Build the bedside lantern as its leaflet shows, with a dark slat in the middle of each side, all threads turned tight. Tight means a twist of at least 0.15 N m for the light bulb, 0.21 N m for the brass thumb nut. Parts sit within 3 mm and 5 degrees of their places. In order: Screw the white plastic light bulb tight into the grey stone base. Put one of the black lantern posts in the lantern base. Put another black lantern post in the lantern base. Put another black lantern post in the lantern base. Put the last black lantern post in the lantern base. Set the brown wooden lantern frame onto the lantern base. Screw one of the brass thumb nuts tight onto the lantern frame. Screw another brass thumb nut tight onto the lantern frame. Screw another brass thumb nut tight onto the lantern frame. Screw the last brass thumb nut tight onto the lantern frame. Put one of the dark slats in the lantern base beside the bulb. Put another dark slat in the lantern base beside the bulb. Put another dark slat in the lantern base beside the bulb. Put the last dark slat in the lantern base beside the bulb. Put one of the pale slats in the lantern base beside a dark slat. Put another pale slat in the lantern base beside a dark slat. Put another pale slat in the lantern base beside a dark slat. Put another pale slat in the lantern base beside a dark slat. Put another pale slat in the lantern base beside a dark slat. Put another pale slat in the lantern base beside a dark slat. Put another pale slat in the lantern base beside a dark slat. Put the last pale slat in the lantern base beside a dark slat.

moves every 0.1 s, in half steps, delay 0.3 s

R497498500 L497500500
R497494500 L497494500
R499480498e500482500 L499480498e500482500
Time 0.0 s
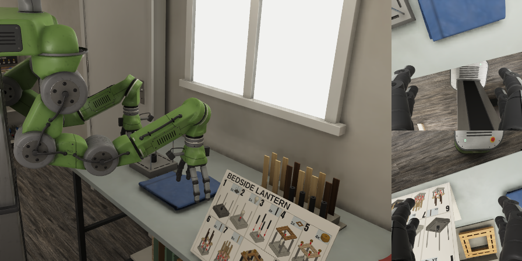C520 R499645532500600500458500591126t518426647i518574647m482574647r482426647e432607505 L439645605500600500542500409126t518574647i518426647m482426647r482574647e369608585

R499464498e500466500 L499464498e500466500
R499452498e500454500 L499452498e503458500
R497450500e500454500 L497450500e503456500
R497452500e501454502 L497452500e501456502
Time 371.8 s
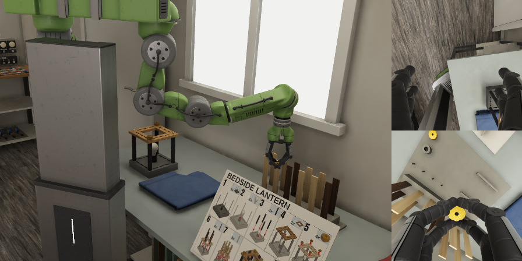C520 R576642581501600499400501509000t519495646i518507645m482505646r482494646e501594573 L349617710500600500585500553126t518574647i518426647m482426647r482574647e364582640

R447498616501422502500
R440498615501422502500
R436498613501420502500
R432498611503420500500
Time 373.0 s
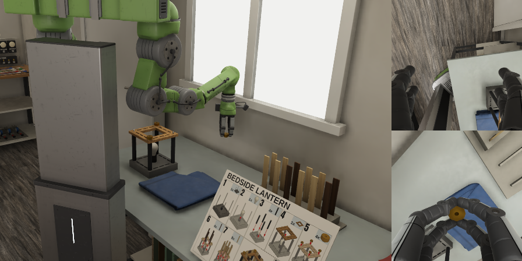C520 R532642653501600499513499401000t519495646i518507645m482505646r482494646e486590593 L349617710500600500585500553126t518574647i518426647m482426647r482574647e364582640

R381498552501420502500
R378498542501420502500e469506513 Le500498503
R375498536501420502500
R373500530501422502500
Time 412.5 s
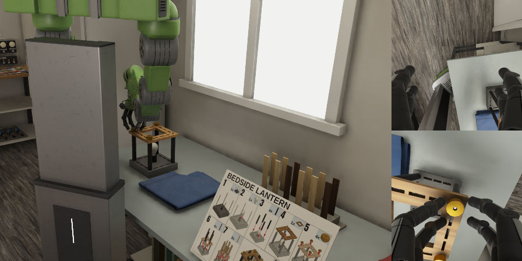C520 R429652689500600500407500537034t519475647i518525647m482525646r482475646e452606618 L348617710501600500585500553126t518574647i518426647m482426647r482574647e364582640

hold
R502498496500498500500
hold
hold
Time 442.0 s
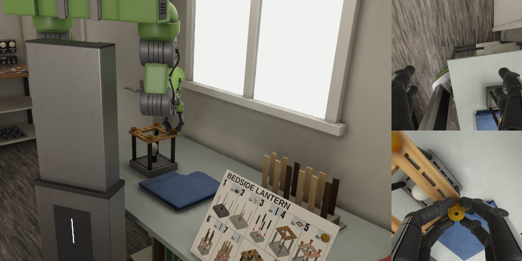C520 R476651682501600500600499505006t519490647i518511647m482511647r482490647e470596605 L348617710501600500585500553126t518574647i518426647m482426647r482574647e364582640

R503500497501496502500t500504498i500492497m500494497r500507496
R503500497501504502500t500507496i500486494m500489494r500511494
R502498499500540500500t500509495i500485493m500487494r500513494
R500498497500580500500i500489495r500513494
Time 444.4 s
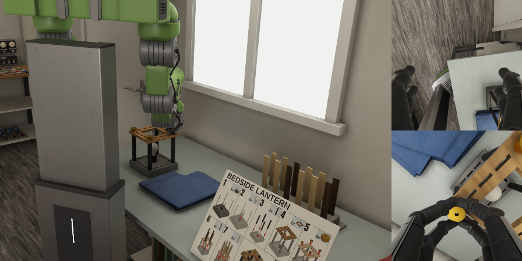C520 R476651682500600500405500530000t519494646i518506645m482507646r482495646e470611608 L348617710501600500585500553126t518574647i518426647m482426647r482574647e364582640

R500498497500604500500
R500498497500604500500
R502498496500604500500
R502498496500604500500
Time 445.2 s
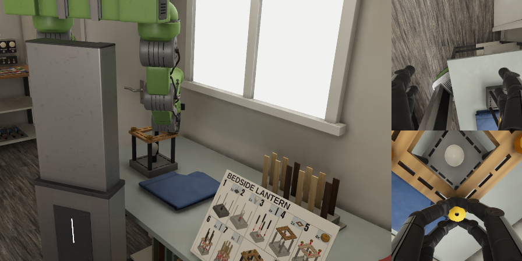C520 R476651682500600500530500595000t519494646i518506645m482507646r482496646e471615610 L348617710501600500585500553126t518574647i518426647m482426647r482574647e364582640

R500498497500562500500
hold
hold
Rt499507497i500491496m500490495r500510495
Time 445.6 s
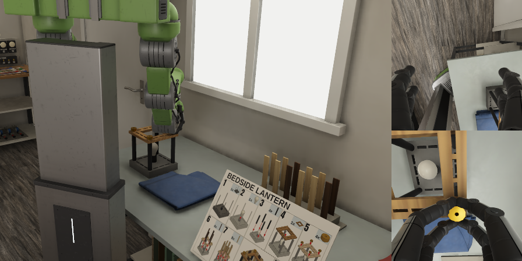C520 R476651682500600500585500553000t519494646i518506645m482507646r482496646e471616610 L348617710501600500585500553126t518574647i518426647m482426647r482574647e364582640

Rt499505498i500493497m500492496r500508496
hold
Rm500491497
hold
hold
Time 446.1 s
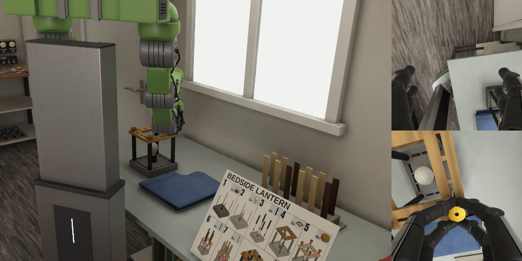C520 R476651682500600500587500549000t519494646i518506645m482507646r482495646e471616610 L348617710501600500585500553126t518574647i518426647m482426647r482574647e364582640

R500496497500498500500t500502499i500498499m500496498r500502499
Rt500499501i500502501m500501500r500497501
R500496497500502500500t500493501i500507501m500507500r500492501
R500496497500506500500t499489500i500513501m500512500r500486500
R500496497500502500500t499489500i500514501m500512500r500485500
R502496496500488500500t500494500i500511500m500506500
R502498496500450500500i500502500m500501500r500497500
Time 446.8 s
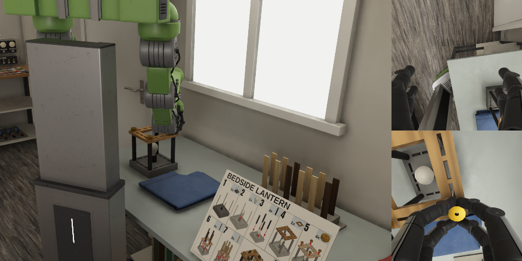C520 R475651682500600500587500549004t519490647i518509646m482511646r482491646e471616610 L349617710501600500585500553126t518574647i518426647m482426647r482574647e364582640

R500498497500412500500r500501500
R500498497500394500500t500501500i500497500r500503500
R503498497500392500500
R502498499500392500500
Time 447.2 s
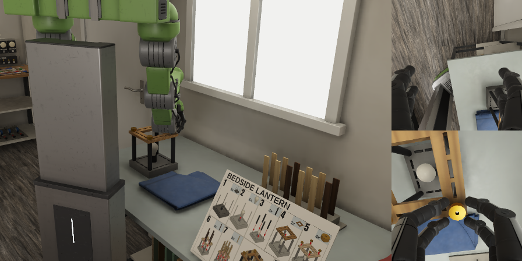C520 R475651682500600500573500569023t519481647i518520647m482519646r482479646e470615610 L348617710501600500585500553126t518574647i518426647m482426647r482574647e364582640

R500498497500392500500
R502498496500392500500
R502498496500392500500
R500500497500390500500
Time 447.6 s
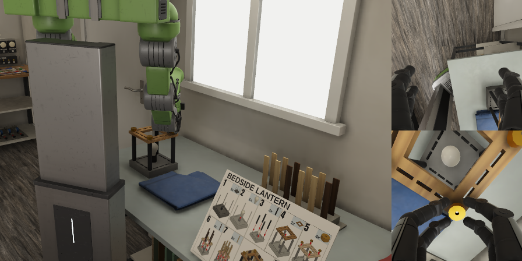C520 R475651682500600500500500600020t519482647i518518647m482518646r482482646e470613609 L348617710501600500585500553126t518574647i518426647m482426647r482574647e364582640

R502500499500392500500
R502498499500392500500
R500498497500392500500
R502498496500392500500
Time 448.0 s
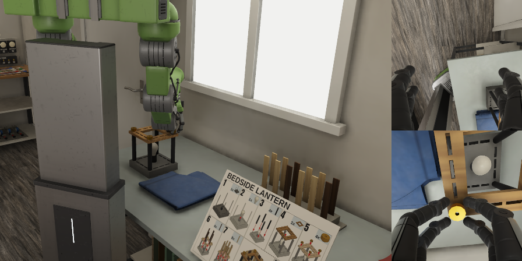C520 R475651682500600500434500575020t519482647i518518647m482518646r482482646e470612609 L348617710501600500585500553126t518574647i518426647m482426647r482574647e364582640

R502498496500392500500
R500498497500392500500
R500500497500392500500
R502498499500392500500
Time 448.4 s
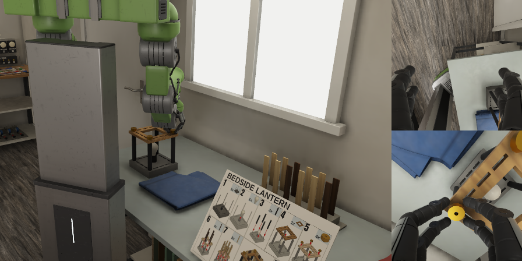C520 R475651682500600500400500503020t519482647i518518647m482518646r482482646e470610608 L348617710501600500585500553126t518574647i518426647m482426647r482574647e364582640

R503498497500392500500
R500498497501392502500
R500500497500392500500
R500500497500392500500
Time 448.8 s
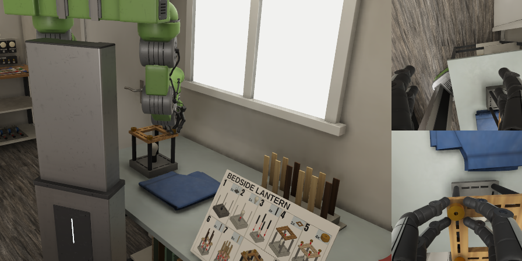C520 R476651682500600500437500423020t519482647i518518647m482518646r482482646e470606607 L348617710501600500585500553126t518574647i518426647m482426647r482574647e364582640

R502498496500392500500
R502498496501392502500
R502498499503392500500
R502500499502392499500
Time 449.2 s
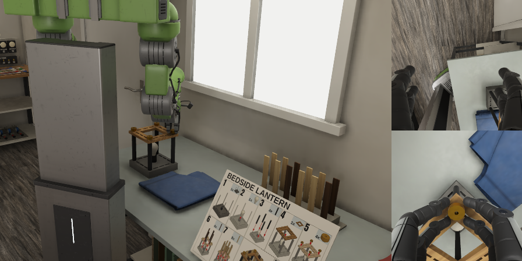C520 R475651682500600500503500400020t519482647i518518647m482518646r482482646e470604607 L348617710501600500585500553126t518574647i518426647m482426647r482574647e364582640

R500498497500392500500t500503500i500497500m500498500r500502500
R500498497500392500500t500505500i500495500m500496500r500504500
R503500497500398500500t500505500r500504500
R500498497500434500500t500505500i500495500m500496500r500504500
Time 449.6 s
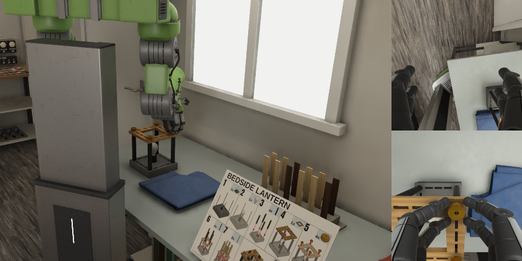C520 R476651682500600500575500434020t519482647i518518647m482518646r482482646e470601606 L348617710501600500585500553126t518574647i518426647m482426647r482574647e364582640

R500498497500474500500t500505500i500495500m500496500r500504500
R500500497500492500500t500505500i500495500m500496500r500504500
Rt500505500i500495500m500496500r500504500
R502498496500498500500t500505500i500495500m500496500r500504500
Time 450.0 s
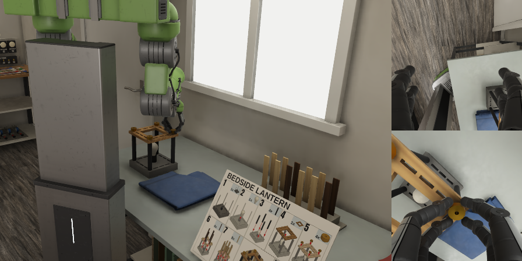C520 R475651682500600500600500496010t519488647i518513647m482515646r482486646e470598606 L348617710501600500585500553126t518574647i518426647m482426647r482574647e364582640

R502498496500496500500i500494499m500496500r500504500
R502500496500494500500i500495499m500496500r500505500
R502500496501502502500m500495500
R502500496501542502500t500504498i500495498m500498499r500502499
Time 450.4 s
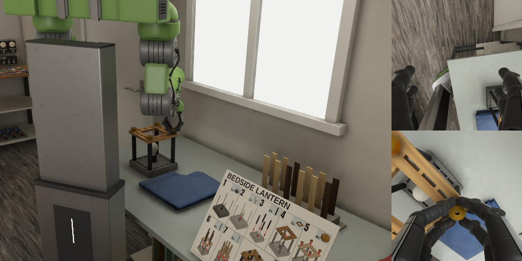C520 R475651682500600500600500501000t519493647i518509647m482510646r482490646e470597606 L348617710501600500585500553126t518574647i518426647m482426647r482574647e364582640

R500500497500582500500t500507497i500490496m500493497r500507497e500496503 Le500502503
R500500497500600500500t500511495i500485493m500488494r500512494
R500498497500604500500t499510495i500486493m500487494r500513494
R502498496500606500500
